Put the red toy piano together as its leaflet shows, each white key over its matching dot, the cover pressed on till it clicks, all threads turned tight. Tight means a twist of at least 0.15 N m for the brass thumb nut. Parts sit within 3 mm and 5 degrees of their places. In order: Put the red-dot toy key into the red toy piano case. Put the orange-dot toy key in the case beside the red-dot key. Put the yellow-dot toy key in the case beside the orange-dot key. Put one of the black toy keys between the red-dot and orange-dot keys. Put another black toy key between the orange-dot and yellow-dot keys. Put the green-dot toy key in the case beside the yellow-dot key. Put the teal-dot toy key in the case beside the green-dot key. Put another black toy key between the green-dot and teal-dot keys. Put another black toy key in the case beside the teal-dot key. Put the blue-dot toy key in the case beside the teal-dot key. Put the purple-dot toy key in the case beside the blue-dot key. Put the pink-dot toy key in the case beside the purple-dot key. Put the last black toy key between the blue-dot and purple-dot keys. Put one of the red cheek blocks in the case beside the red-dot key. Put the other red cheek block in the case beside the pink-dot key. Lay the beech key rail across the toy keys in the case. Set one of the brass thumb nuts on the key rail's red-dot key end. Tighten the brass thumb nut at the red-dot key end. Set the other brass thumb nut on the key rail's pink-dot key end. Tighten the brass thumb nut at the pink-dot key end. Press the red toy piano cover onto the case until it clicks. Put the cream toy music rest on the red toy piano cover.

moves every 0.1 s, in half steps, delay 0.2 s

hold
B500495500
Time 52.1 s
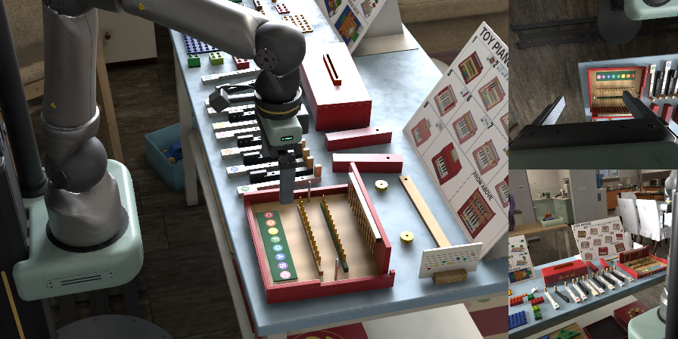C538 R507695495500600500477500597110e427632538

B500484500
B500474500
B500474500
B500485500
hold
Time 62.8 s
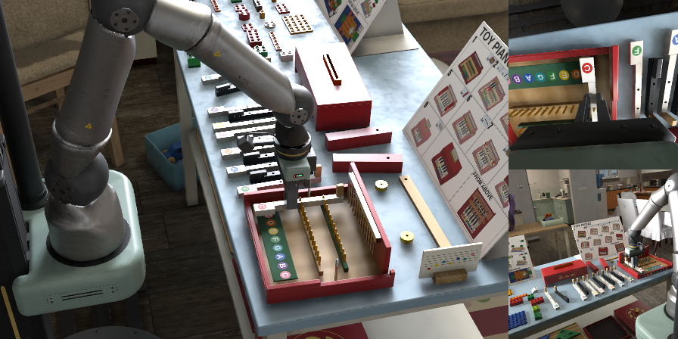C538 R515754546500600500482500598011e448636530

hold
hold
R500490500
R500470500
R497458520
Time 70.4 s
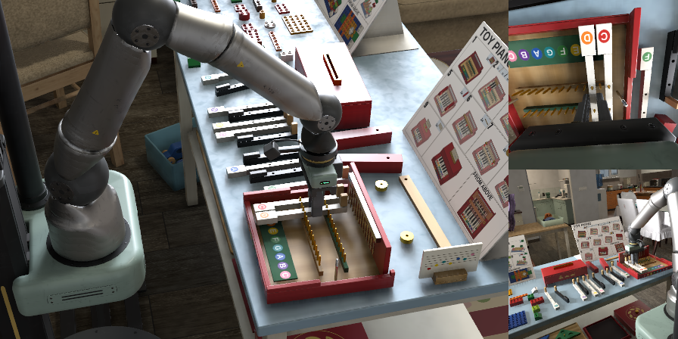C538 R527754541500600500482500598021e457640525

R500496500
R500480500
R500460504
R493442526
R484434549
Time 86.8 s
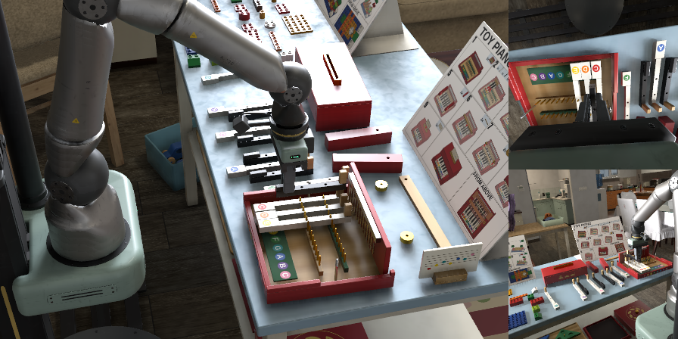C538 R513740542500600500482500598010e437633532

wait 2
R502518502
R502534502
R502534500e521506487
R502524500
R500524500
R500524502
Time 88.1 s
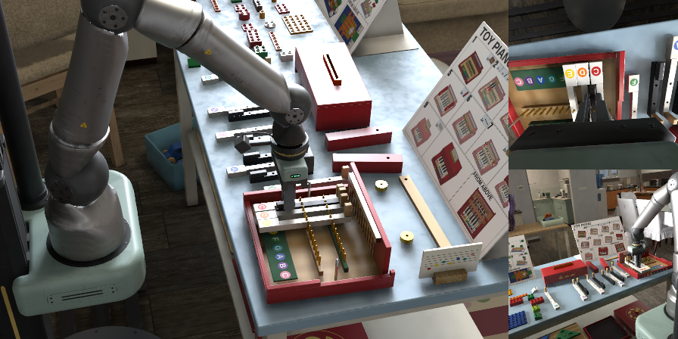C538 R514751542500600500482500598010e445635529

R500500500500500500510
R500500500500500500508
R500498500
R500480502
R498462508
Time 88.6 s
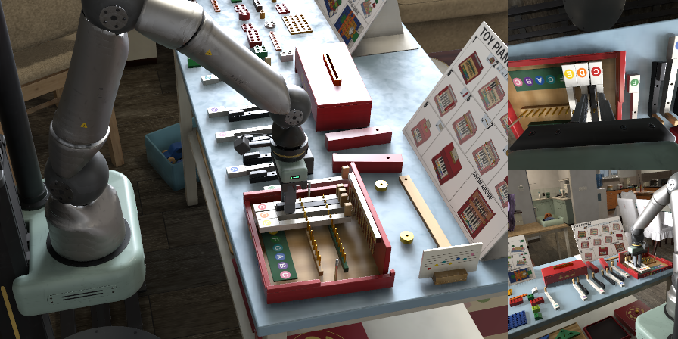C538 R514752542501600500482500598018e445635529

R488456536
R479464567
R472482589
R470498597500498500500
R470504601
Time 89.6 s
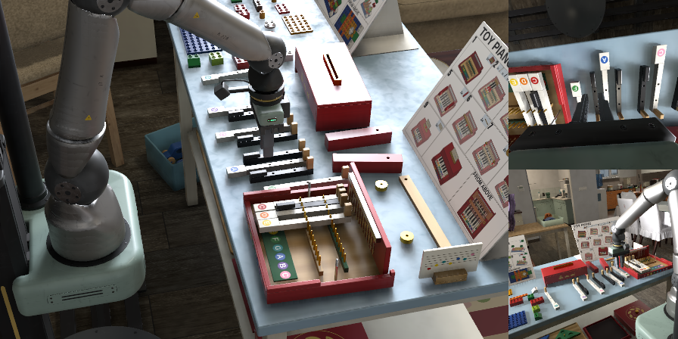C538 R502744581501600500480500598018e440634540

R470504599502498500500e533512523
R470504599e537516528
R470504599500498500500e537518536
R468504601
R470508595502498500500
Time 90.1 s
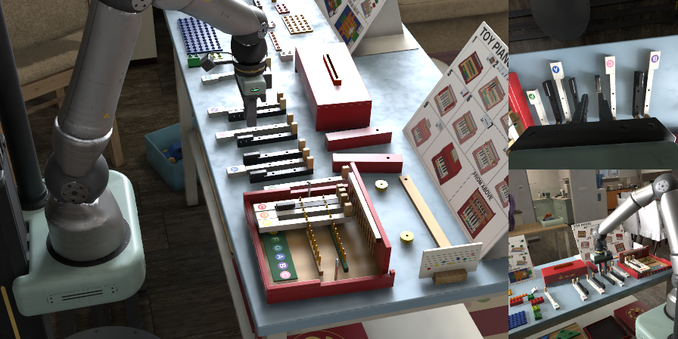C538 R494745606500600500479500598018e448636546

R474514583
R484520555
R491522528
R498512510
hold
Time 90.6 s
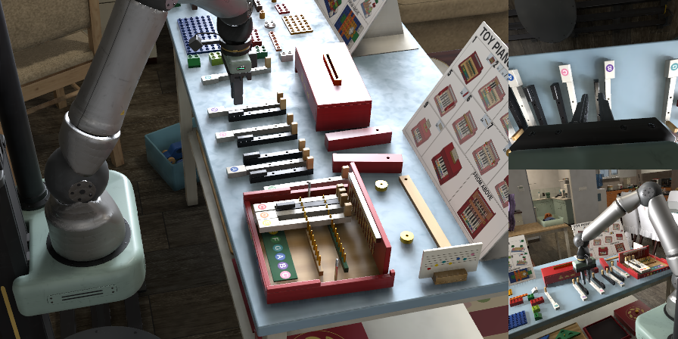C538 R487748629500600500477500597018e456642558

hold
hold
hold
R502520500500498500500
R506538500
R506540502
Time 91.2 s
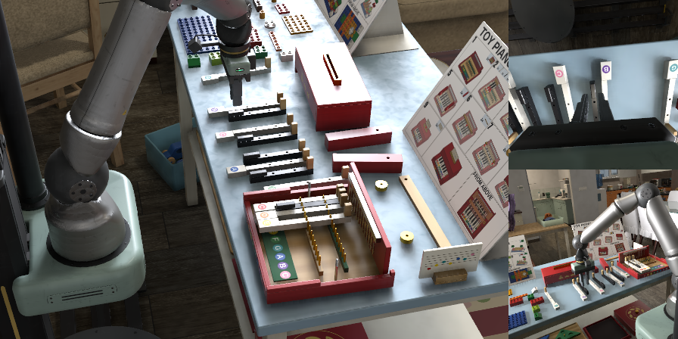C538 R486751630500600500477500597018e458643559

R502532500
R500518500
R500506500
hold
hold
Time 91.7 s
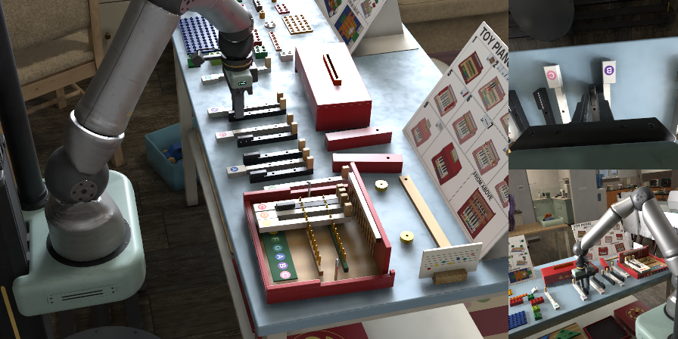C538 R487758630500600500477500597018e461646562

R500500500500500500482
hold
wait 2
R500488498
R500470498
R503450486
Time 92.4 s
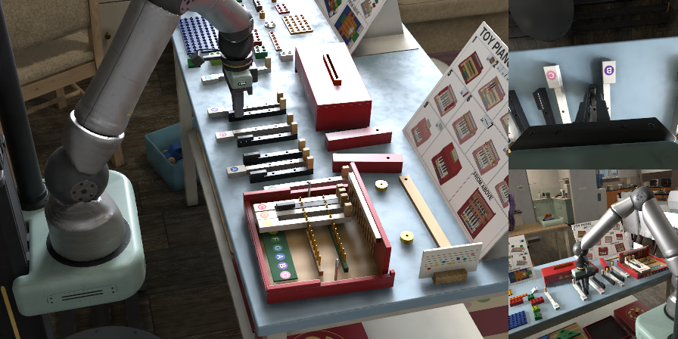C538 R487758630500600500477500597010e461646562

R510434464
R519438437
R524464417
R528484405498502500500
R528490401e468482455
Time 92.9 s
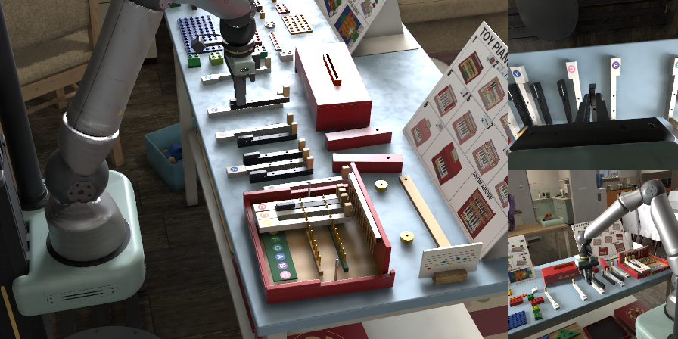C538 R489745622500600501477500597010e453640553

R528492401500502500500
R528492401
R528492401498502500500
R528492401
R530490401500502500500
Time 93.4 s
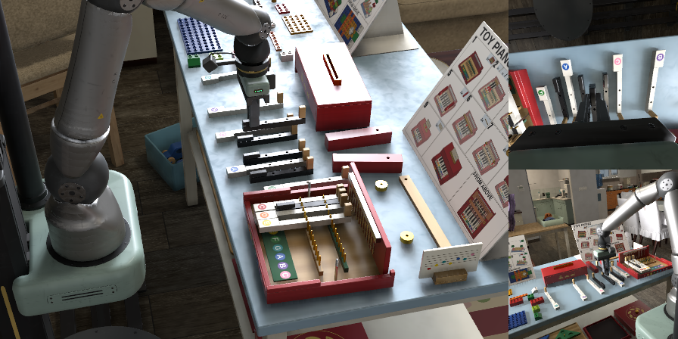C538 R498741593500600501478500598010e440634540

R528490401
R528492401498502500500
R528492401498502500500
R528492401
R528492401500502500500
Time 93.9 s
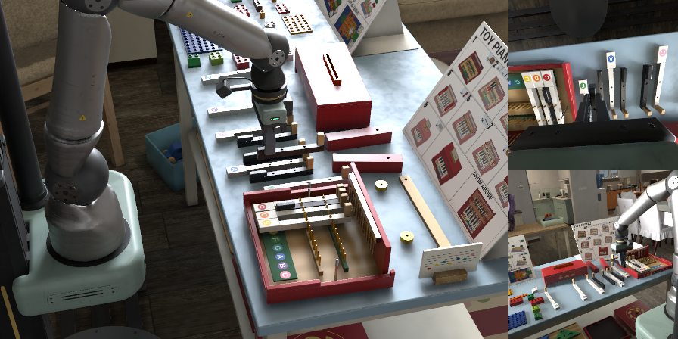C538 R506739565500600500480500598010e434632536

R528494405
R528498411498502500500
R521506431
R512516458
R505514482
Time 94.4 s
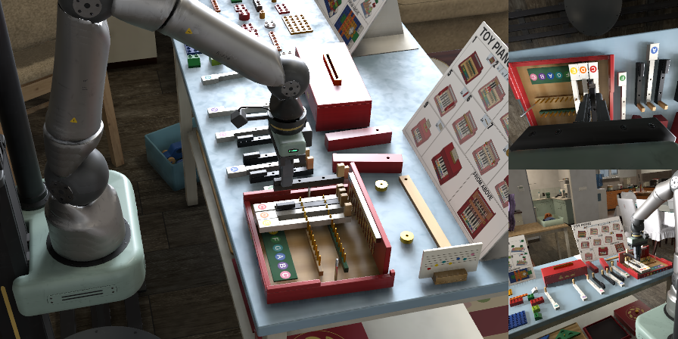C538 R514737539500600500481500598010e437633531

R502508494
hold
hold
hold
hold
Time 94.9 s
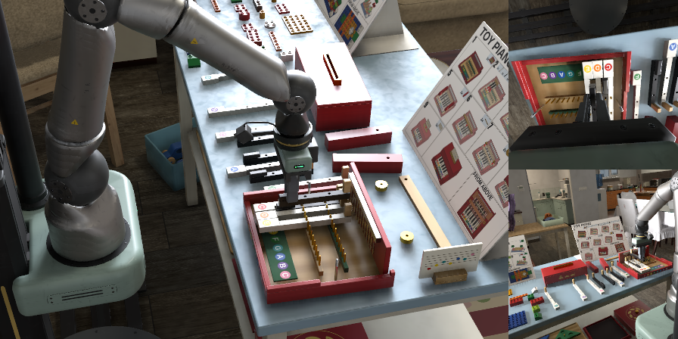C538 R515740535500600500481500598010e438633530

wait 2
R500516500
R502532500
R502532500502502498500
R500526500
R500524500500500500500
R500526502
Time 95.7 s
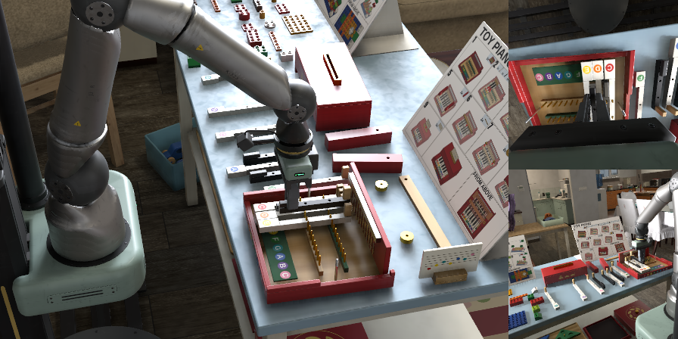C538 R515745535500600500482500598010e441634529

R500522500
R500518500
R500510500
hold
hold
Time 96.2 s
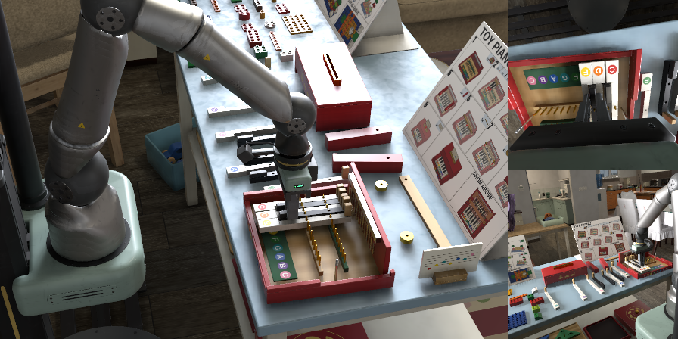C538 R515752535500600500482500598010e445635528

R500500500500500500510
R500500500500500500508
hold
hold
R500492500
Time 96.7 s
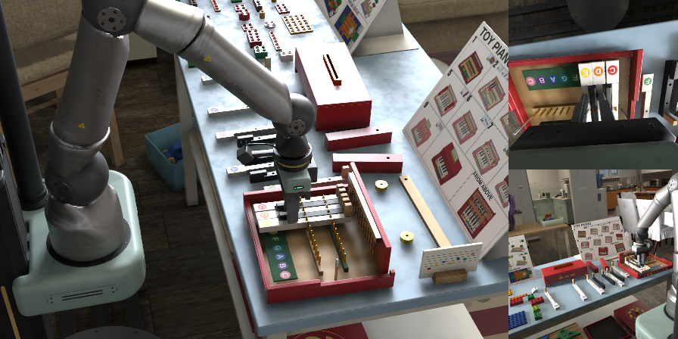C538 R515752535500600500482500598018e445635528

R500476500
R499464516
R500458540500498500500
R503470564500496500500
R505490580500496500500
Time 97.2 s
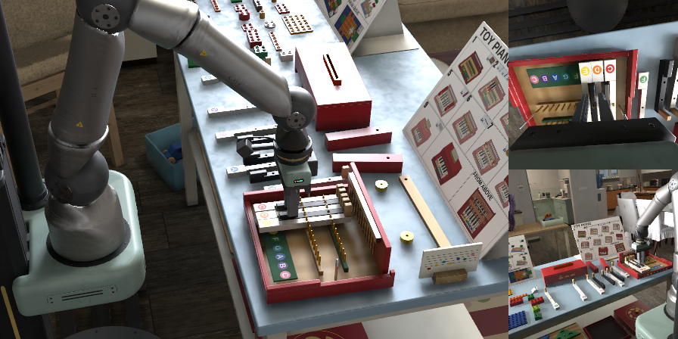C538 R515746538500600500482500598018e441634530

R502506590500496500500
R502510592500496500500e530508509
R502512586500496500500
R503516576500496500500
R502520556500496500500
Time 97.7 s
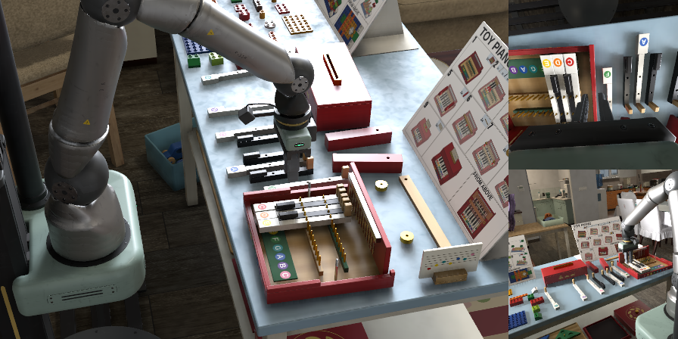C538 R516744561500600500478500598018e447635534

R501522528
R500518510
hold
hold
hold
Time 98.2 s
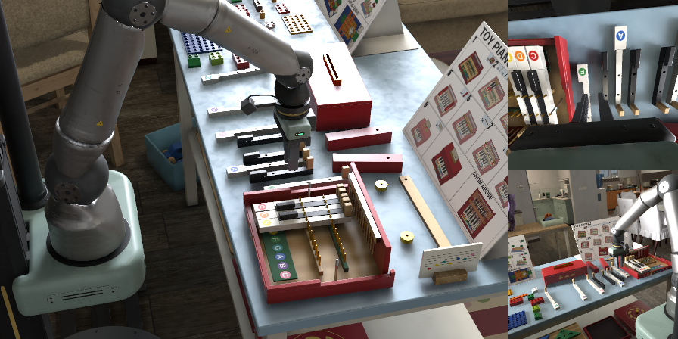C538 R516749571500600500476500597018e452637536

hold
hold
R516498499
R534496499
R550496500
R558494500500502500500
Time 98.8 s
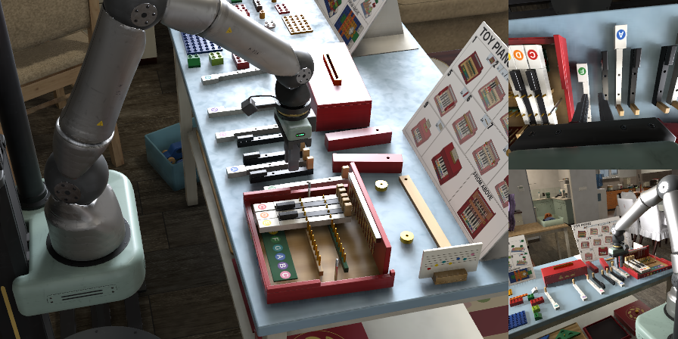C538 R518749571500600500476500597018e454638536

R546502500
R524508499
R510506500
R502502500
hold
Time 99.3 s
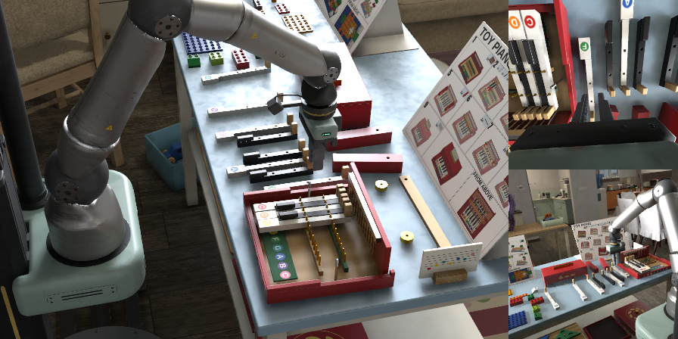C538 R529749571500600500477500597018e462642535

hold
hold
R500510498
R500524496500502500500
R500536494502504500500
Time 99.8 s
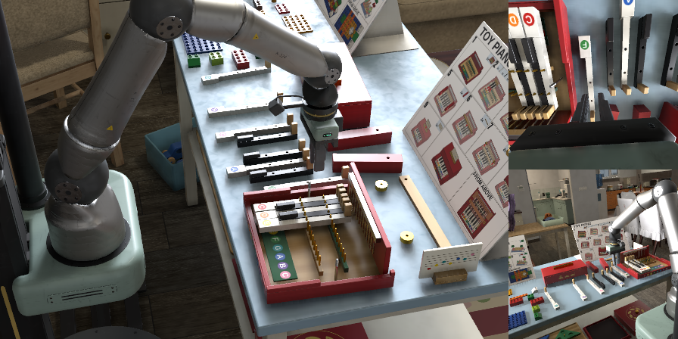C538 R529750571500600500477500597018e462642535

R500542494
R502534496500502500500
R500520500
R500508500
hold
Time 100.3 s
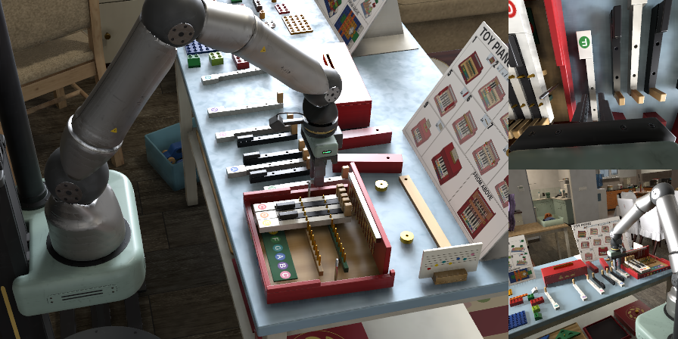C538 R530759570500600500479500598018e466645535

hold
hold
R500500500500500500482
hold
hold
hold
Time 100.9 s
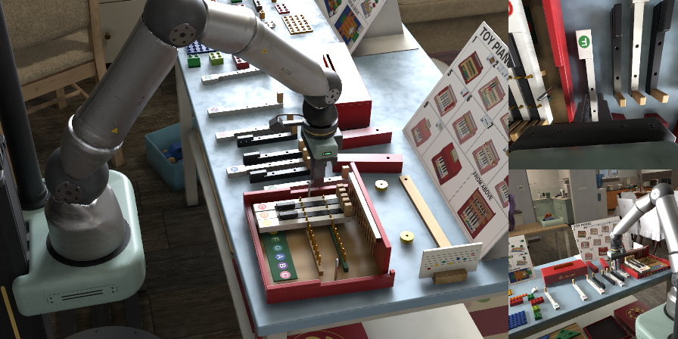C538 R530759570500600500479500598011e467645536

R500490500
R500472500
R494448494
R489426483
R477424465
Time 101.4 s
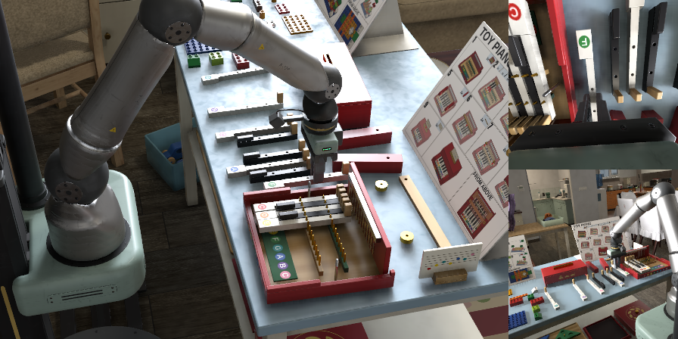C538 R529753569500600500479500598011e463643535

R462442444
R455464426500502502500
R456482416
R476492411
R504492408500502500500
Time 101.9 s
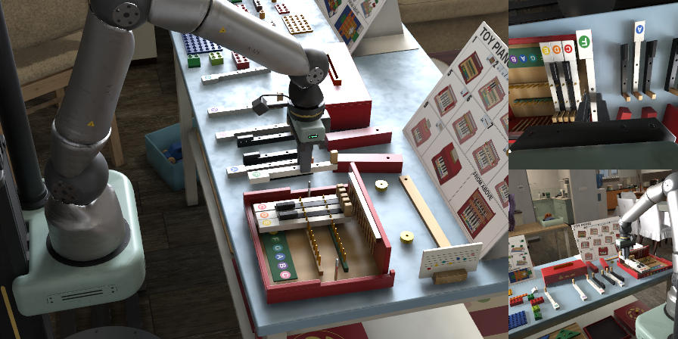C538 R519740553500600501480499598011e444635532

R530494413
R545498426498502500500e531514467
R542508448
R525516473
R508516490
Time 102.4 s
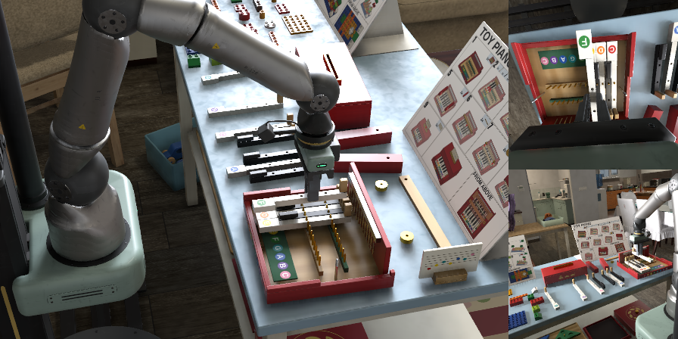C538 R526739533500600500481500598011e446635527

hold
R500502500
hold
hold
hold
hold
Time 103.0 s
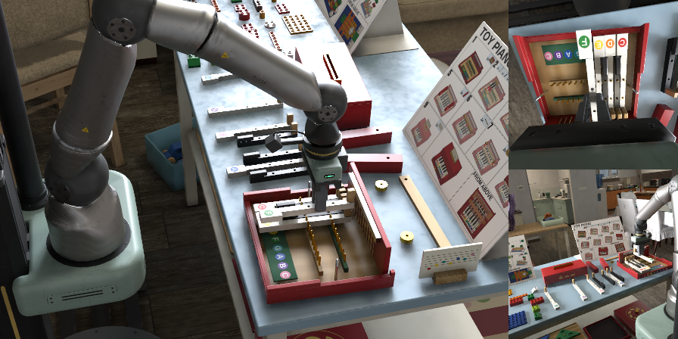C538 R528741530500600500481500598011e449637525

hold
R500516500500502500500
R502532500
R502530500500502498500
R500522500
R500520500
R500522500
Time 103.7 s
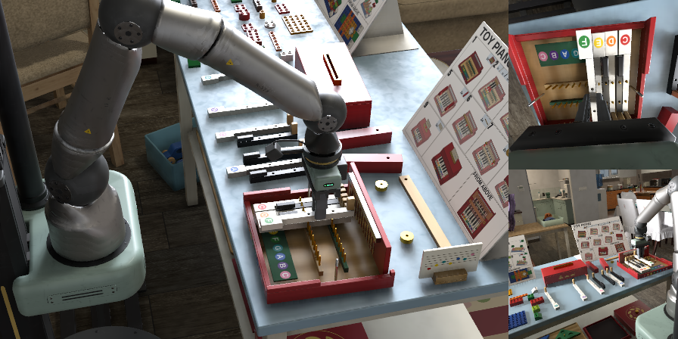C538 R528747531501600500483500599011e452638524

R500520500
R500516500
hold
hold
hold
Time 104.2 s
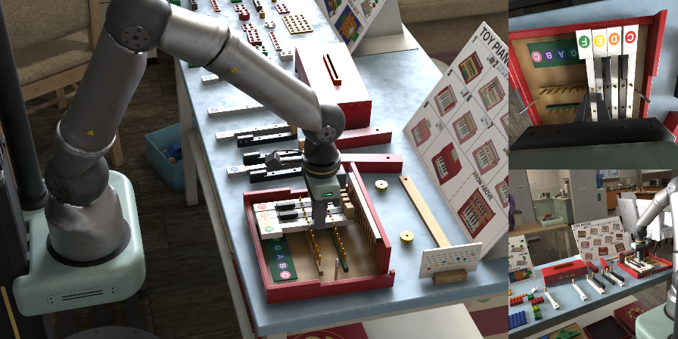C538 R528752530501600500483500599011e455640523

R500500500500500500510
R500500500500500500507
hold
hold
R500488500
R500468502
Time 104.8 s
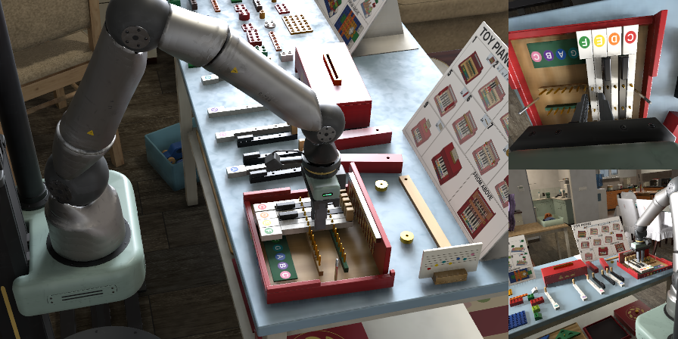C538 R528752530501600500483500599018e455639523

R495458522
R486460553500498502500
R478472581500496502500
R476490597
R476500601500498500500
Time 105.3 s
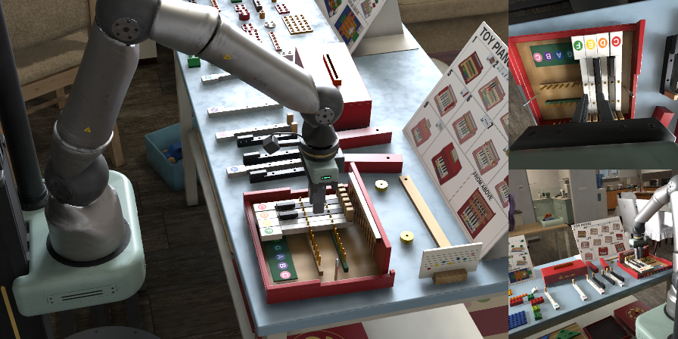C538 R526743539501600500482500598018e449637528

R476502601500496500500
R474502603
R474504603500498500500
R474504603500496500500
R476502601
